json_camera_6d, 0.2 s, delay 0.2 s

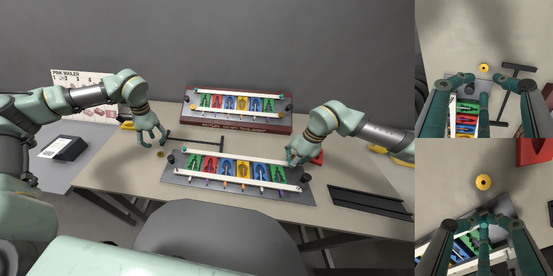R 353 100 576, 0 68 73, 35 68 -64, 12, tips 0 -14 146, 12 7 146, -12 7 146. L -225 9 583, 0 69 73, -51 -63 59, 38, tips 0 27 147, 23 -14 147, -23 -14 147. Base. Camera 541, 0 -68 -73
{"right": {"position": [0.353, 0.100, 0.576], "rotation": [0.937, -0.257, 0.239, 0.350, 0.685, -0.639], "gripper": 0.012, "thumb": [0.000, -0.014, 0.146], "index": [0.012, 0.007, 0.146], "middle": [-0.012, 0.007, 0.146]}, "left": {"position": [-0.225, 0.009, 0.583], "rotation": [-0.863, 0.369, -0.345, -0.505, -0.627, 0.593], "gripper": 0.038, "thumb": [0.000, 0.027, 0.147], "index": [0.023, -0.014, 0.147], "middle": [-0.023, -0.014, 0.147]}, "base": [0.000, 0.000, 0.000]}

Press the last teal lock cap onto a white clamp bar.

{"right": {"position": [0.352, 0.097, 0.572], "rotation": [0.936, -0.256, 0.241, 0.351, 0.683, -0.640], "gripper": 0.000, "thumb": [0.000, -0.010, 0.144], "index": [0.007, 0.004, 0.143], "middle": [-0.007, 0.005, 0.144]}, "left": {"position": [-0.225, 0.009, 0.583], "rotation": [-0.863, 0.369, -0.346, -0.506, -0.628, 0.592], "gripper": 0.038, "thumb": [0.000, 0.027, 0.147], "index": [0.023, -0.013, 0.147], "middle": [-0.023, -0.014, 0.147]}, "base": [0.000, 0.000, -0.001]}
